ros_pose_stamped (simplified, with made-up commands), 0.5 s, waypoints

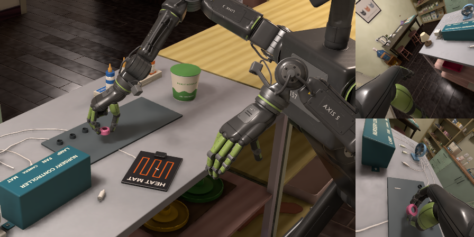R 564 -352 919, 1 0 -100, 97 -23 1, 25, tips 15 26 125, 23 65 125, 6 65 126, -10 40 59, -21 40 54. L 483 269 1154, 0 0 -100, -100 0 0, 96, tips 15 12 123, 21 -106 124, 4 -106 125, -13 -107 122, -28 -104 102. Base. Camera 1067 1164 1840, -39 -78 -48, -90 43 4
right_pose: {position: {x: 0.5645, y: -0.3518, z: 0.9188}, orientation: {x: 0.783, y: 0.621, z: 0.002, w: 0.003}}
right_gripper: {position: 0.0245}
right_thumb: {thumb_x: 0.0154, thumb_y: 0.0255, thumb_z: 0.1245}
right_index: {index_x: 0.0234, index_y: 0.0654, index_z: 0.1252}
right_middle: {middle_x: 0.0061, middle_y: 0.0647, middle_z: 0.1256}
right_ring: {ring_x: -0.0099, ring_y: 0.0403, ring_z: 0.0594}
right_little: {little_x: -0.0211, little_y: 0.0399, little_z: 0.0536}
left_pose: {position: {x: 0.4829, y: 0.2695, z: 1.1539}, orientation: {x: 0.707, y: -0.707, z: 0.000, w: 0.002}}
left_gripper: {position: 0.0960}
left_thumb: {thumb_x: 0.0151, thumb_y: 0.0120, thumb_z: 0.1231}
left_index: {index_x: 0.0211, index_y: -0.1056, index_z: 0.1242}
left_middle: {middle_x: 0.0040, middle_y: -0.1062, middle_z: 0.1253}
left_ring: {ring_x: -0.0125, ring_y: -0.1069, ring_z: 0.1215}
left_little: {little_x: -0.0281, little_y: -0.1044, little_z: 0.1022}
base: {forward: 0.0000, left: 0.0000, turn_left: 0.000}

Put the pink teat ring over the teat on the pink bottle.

right_pose: {position: {x: 0.5059, y: -0.4558, z: 0.9613}, orientation: {x: 0.704, y: 0.710, z: 0.000, w: 0.003}}
right_gripper: {position: 0.0099}
right_thumb: {thumb_x: 0.0163, thumb_y: 0.0436, thumb_z: 0.1195}
right_index: {index_x: 0.0224, index_y: 0.0575, index_z: 0.1232}
right_middle: {middle_x: 0.0060, middle_y: 0.0555, middle_z: 0.1222}
right_ring: {ring_x: -0.0099, ring_y: 0.0414, ring_z: 0.0566}
right_little: {little_x: -0.0211, little_y: 0.0404, little_z: 0.0517}
left_pose: {position: {x: 0.4825, y: 0.2682, z: 1.1544}, orientation: {x: 0.707, y: -0.707, z: 0.000, w: 0.001}}
